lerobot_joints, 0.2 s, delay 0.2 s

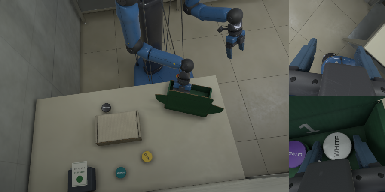R joints -32 -8 104 -43 -87 77, 448 -165 24, 48 -50 -72, -73 -69 0, 66. L joints 6 -15 139 0 -98 0, 397 251 133, 42 5 -91, 11 -99 0, 80. Torso joints 687. Base. Camera 760 -495 1159, -37 15 -92, 52 85 -7
{"right_j1.pos": -31.9, "right_j2.pos": -7.6, "right_j3.pos": 104.0, "right_j4.pos": -42.9, "right_j5.pos": -86.6, "right_j6.pos": 77.2, "right_grip.pos": 70, "left_j1.pos": 6.4, "left_j2.pos": -15.4, "left_j3.pos": 138.8, "left_j4.pos": 0.1, "left_j5.pos": -98.4, "left_j6.pos": -0.3, "left_grip.pos": 85, "t1.pos": 687.1, "forward.pos": 0.0, "left.pos": 0.0, "turn_left.pos": 0.0}

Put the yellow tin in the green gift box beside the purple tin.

{"right_j1.pos": -31.9, "right_j2.pos": -7.5, "right_j3.pos": 110.6, "right_j4.pos": -42.8, "right_j5.pos": -91.2, "right_j6.pos": 72.9, "right_grip.pos": 70, "left_j1.pos": 6.4, "left_j2.pos": -15.4, "left_j3.pos": 138.8, "left_j4.pos": 0.1, "left_j5.pos": -98.4, "left_j6.pos": -0.3, "left_grip.pos": 85, "t1.pos": 687.1, "forward.pos": 0.0, "left.pos": 0.2, "turn_left.pos": 0.0}
